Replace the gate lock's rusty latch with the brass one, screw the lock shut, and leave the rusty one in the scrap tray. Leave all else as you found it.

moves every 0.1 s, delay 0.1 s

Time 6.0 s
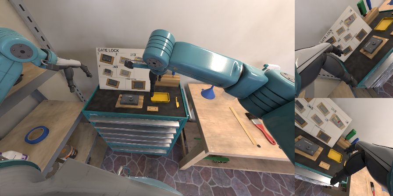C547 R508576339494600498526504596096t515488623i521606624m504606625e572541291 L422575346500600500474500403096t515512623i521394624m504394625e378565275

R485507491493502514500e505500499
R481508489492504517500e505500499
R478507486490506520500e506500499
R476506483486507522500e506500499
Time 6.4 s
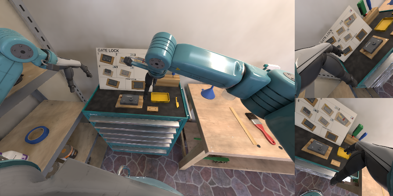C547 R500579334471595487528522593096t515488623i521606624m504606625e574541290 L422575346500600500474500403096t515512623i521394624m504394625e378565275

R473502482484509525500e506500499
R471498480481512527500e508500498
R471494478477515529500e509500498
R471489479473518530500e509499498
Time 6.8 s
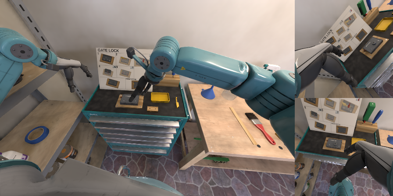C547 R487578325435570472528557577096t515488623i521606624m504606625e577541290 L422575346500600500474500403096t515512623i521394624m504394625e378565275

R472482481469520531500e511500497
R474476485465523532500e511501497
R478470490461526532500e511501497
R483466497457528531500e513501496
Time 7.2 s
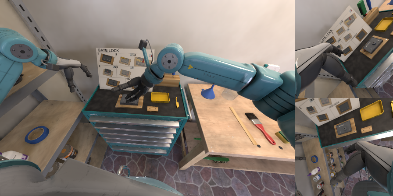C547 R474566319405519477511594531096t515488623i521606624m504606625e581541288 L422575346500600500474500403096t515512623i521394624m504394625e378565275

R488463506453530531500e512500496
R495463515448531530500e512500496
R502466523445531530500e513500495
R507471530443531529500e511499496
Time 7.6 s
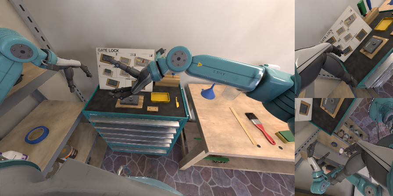C547 R471549326406476526468587464096t515488623i521606624m504606625e587541287 L422575346500600500474500403096t515512623i521394624m504394625e378565275

R510476532441531528500e508495497
R513485532439530527500e507492497
R516494532439530527500
R521505532439531526500
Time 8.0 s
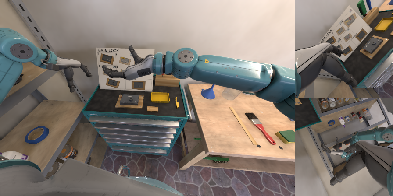C547 R478543342439493579421517441096t515488623i521606624m504606625e589538286 L422575346500600500474500403096t515512623i521394624m504394625e378565275

R527516531439532526500
R532524527441534526500
R538528522444536525500
R546525516448540524500e508480493 Le500501500
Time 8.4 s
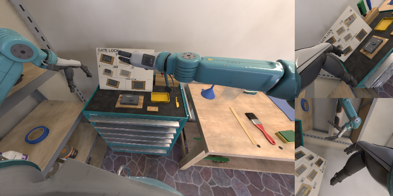C547 R492554354473551582411454500096t515488623i521606624m504606625e592533284 L422575346500600500474500403096t515512623i521394624m504394625e378565275

R554520510454543523500e508470491
R559515503460546522500e510468488
R562513496465548521500e510471487
R562512488469548519500e509472486
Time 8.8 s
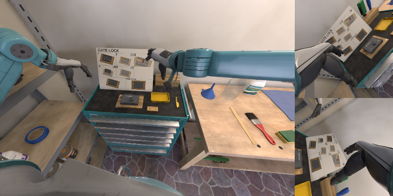C547 R517563354493587548456454577096t515488623i521606624m504606625e596521279 L422575346500600500474500403096t515512623i521394624m504394625e378566275

R561510482474548516500e509473485
R560509476478547513500e507477486
R556506472481545510500e507480486
R551503469485543508500e506481486
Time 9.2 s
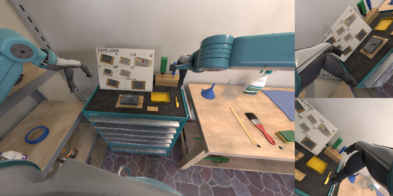C547 R542567344495598520525482595096t515488623i521606624m504606625e601512273 L422575346500600500474500403096t515512623i521394624m504394625e378566275

R546501468488540505500e505483487
R540499467490536502500e504485488
R535498468491532501500e503487489
R529496470493527500500e503489490
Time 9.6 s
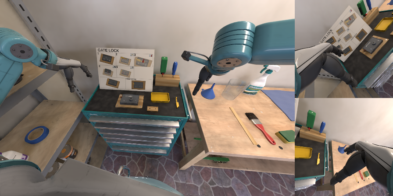C547 R560567330496600507571498570096t515488623i521606624m504606625e603506268 L422575346500600500474500403096t515512623i521394624m504394625e378565275

R524495474494523499500e502491492
R519496478496519498500e501492494
R514496483497514498500
R510497488497509498500
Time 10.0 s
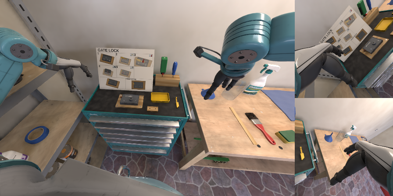C547 R569566320499600502588500547096t515488623i521606624m504606625e604503264 L422575346500600500474500403096t515512623i521394624m504394625e378566275

R506498493498505499500
hold
R500500500500501500500
hold
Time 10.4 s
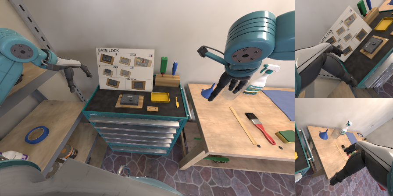C547 R570566318500600500590500543096t515488623i521606624m504606625e605502264 L422575346500600500474500403096t515512623i521394624m504394625e378566275

hold
hold
L502501501500500499500
L506502503500500497500
L513505505499500494500
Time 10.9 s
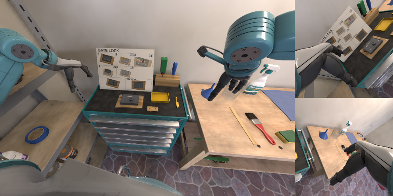C547 R570566318500600500591500542096t515488623i521606624m504606625e605502264 L424575347502600500474500403096t515512623i521394624m504394625e378566275

L521508508499500491500
L530509511499500488500
L539509513498500485500
L548509514497500483500e517514518
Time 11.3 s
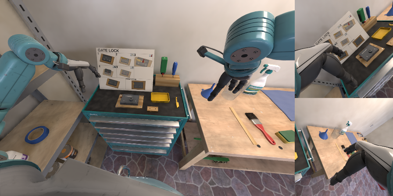C547 R570566318500600500591500542096t515488623i521606624m504606625e605502264 L436579351518598497475502403096t515512623i521394624m504394625e383570280

L557508514497501482500e519512521
L565505512497502481500e522511523
L571502510496504480500e526509526
L575498506495505481500e529505528
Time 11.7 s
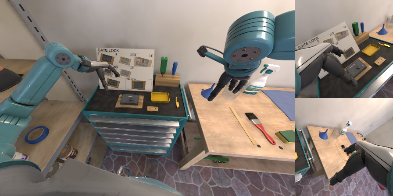C547 R570566318500600500591500542096t515488623i521606624m504606625e605502264 L463581356543590491472504404096t515512623i521394624m504394625e392574290

L578495502495505483500e530501529
L578493497495505485500e531497529
L575492492495506487500e531494528
L570491489495506489500e530490526
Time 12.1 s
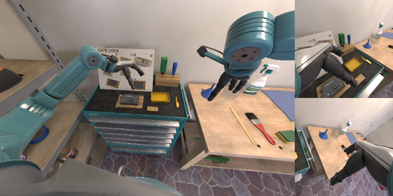C547 R570566318500600500591500542096t515488623i521606624m504606625e604502264 L496578355560578480465502406096t515512623i521394624m504394625e405573303

L564492486495506491500e528487523
L556493485496506493500e525486520
L546495485497505495500e522487516
L537497487498504497500e519487513
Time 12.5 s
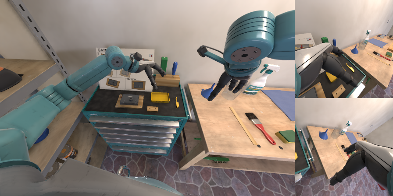C547 R570565318500600500591500542096t515488623i521606624m504606625e604502264 L520574348565570470458500409096t515512623i521394624m504394625e416567312

L528498489499503498500e514489509
L519499492499502498500e510492506
L510500496e505496503
L504500498
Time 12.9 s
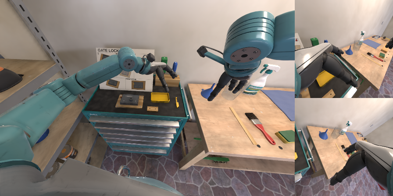C547 R570566318500600500591500542096t515488623i521606624m504606625e604502264 L529574345565568467455500411096t515512623i521394624m504394625e421564315

hold
hold
hold
B500500501
B502500508
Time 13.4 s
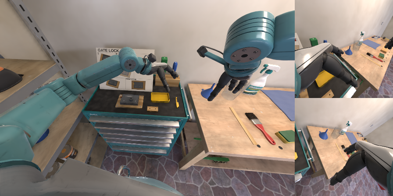C547 R570566318500600500591500542096t515488623i521606624m504606625e605502264 L529574345565568467455500411096t515512623i521394624m504394625e421564315

B506500520
B510499535
B513499548
B516500558
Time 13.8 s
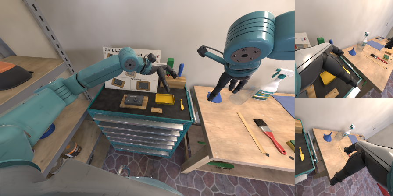C547 R570566318500600500591500542096t515488623i521606624m504606625e604502264 L529574345565568467455500411096t515512623i521394624m504394625e421564315

B518500566
B519500571
L500500501 B519500572
B519500570
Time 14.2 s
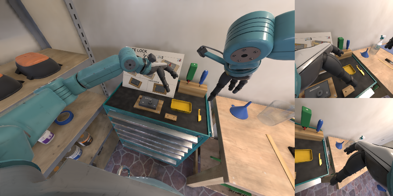C547 R570566318500600500591500542096t515488623i521606624m504606625e604502264 L529574345565568467455500411096t515512623i521394624m504394625e421564315

B518499566
B516499558
B513500548
B509500535
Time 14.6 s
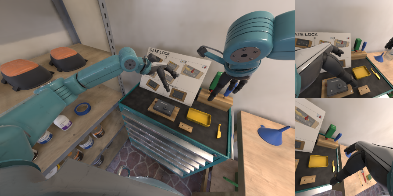C547 R570566318500600500591500542096t515488623i521606624m504606625e604502264 L529574345565568467455500411096t515512623i521394624m504394625e421564315

B505500521
hold
hold
hold
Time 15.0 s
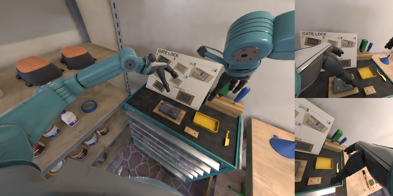C547 R570566318500600500591500542096t515488623i521606624m504606625e604502264 L529574345565568467455500411096t515512623i521394624m504394625e421564315

hold
hold
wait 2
Ri501500500m501500500
Ri502500500m502500500
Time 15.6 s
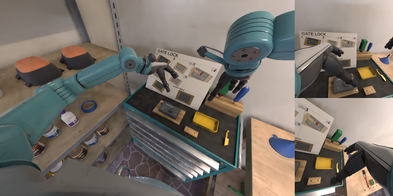C547 R570566318500600500591500542096t515488623i522605624m505606625e605502264 L529574345565568467455500411096t515512623i521394624m504394625e421564315

hold
Ri502500500
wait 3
R505501505500498500500t500503501i500493501m500496500 L499501500t500497501i500503501m500504500
R512502512500496500500t500509501i500488501m500490500 Lt500496501i500505501m500505500
R522503521500493500500t500511501i500486501m500488500 L499501499t500495501m500505500
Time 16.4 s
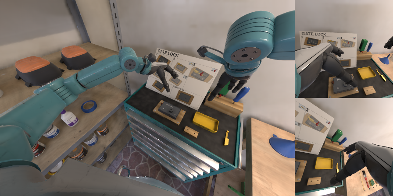C547 R572566319500600500590500544096t515489623i524601625m506604625e606503264 L529574345565568467455500411096t515511623i521396625m504396625e421564315

R530504530500491500500t500511500i500488500m500488500 L499502499t500495501i500506500m500505500
R536505536500488500500t500511500i500496500m500489500 Lt500495500m500505500
R540506539501487500500t500505500i500496500m500495500e512513496 Lt500495501i500503501m500502500
R541506540501487500500i500501500m501500500e509512498 Lt500484501i500509501m500505500
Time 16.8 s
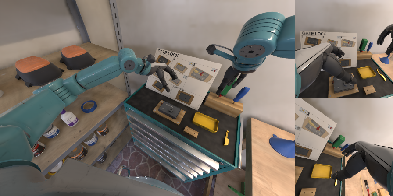C547 R584568332500600499582501557070t515504624i524588626m506589625e611509262 L529575345565568467455500411086t515504625i521403625m504402625e420564314

R541505540501487500500t500508500i500495500m500497500 Lt500498500i500502500m500501500
R541506540501486500500t500502500i500499500m500497500 Lt500491501i500507500m500504500
R540506540501486500500t500507500i500497500m500496500 Lt500507499i500495499m500499500
R538505538501487500500t500499500i500501500m500499500
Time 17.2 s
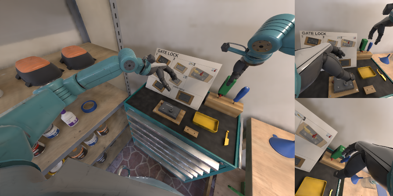C547 R602570349499600499570501571063t515508624i524586626m506587625e613516264 L529575345565568467455500411074t515496626i521409626m504405625e420564314

R533504535501489500500
R525503526502492500500
R516503517502494500500
R508501509
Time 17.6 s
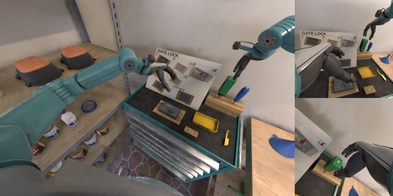C547 R614572361499600500559501580063t515508624i524586626m506586625e610522269 L529575345565568467455500411083t515502625i521404625m504404625e420564314

hold
hold
hold
hold
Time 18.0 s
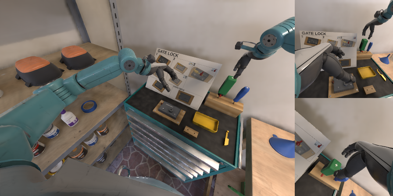C547 R615572363499600500558500582063t515508624i524586626m506586625e610522270 L529575345565568467455500411083t515502625i521404625m504404625e420564314

Lt500501500m500501500
Lt500503500i499497500m500514498
Lt500506499i496494499m500540482
Lt500508499i495492499m501546464
Lt500507499i496494499m502535454
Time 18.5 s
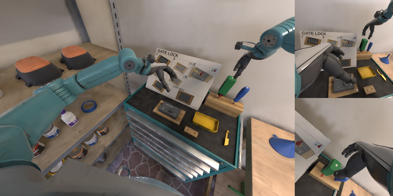C547 R615572363499600501558500581063t515508624i524586626m506586625e610522270 L529575345565568467455500411075t515506624i519399625m504432616e420564314

Lm502515467
hold
Li499500500m500501495
hold
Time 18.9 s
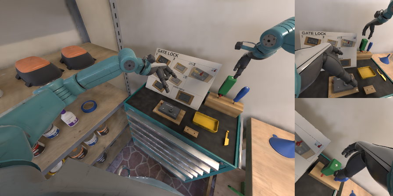C547 R615572363499600501558500581063t515508624i524586626m506586625e610522270 L529575345565568467455500411071t515512623i516395624m506456576e420564314

R500503500e499497499
R499507500500499499500
R498514500
R498522500499499499500
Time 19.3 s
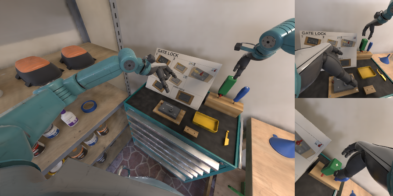C547 R615574363500600501557500582063t515508624i524586626m506586625e610522270 L529575345565568467455500411071t515512623i515395624m506456575e420564314

R499530499499499499500
R498534500500499499500
R499534500
R500532500
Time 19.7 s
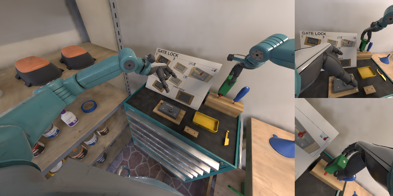C547 R614586363501600500556499583063t515508624i524586626m506586625e611528271 L529575345565568467455500411071t515512623i515395624m506456575e420564314

R501527500
R501519500e499507502
R500510500e499501500
hold
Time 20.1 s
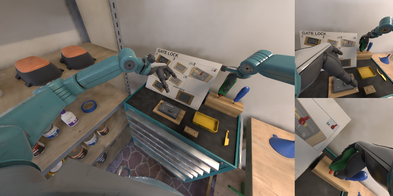C547 R615597363501600500556499583063t515508624i524586626m506586625e610532271 L529575345565568467455500411071t515512623i515395624m506456575e420564314

R500501500
hold
Rt500505500i500495500m500494500
Rt500511500i500490500m500489500
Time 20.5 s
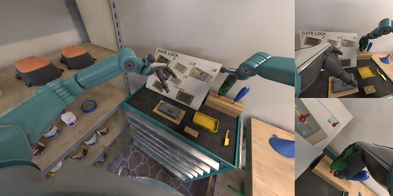C547 R615597363501600500556499583062t515508624i524586626m506585625e610532272 L529575345565568467455500411071t515512623i515395624m506456575e420564314

Rt500512500i500489500m500488500
Rt500511500i500488500m500488500
Rt500509500i500494500m500495500
Rt500497500m500500499
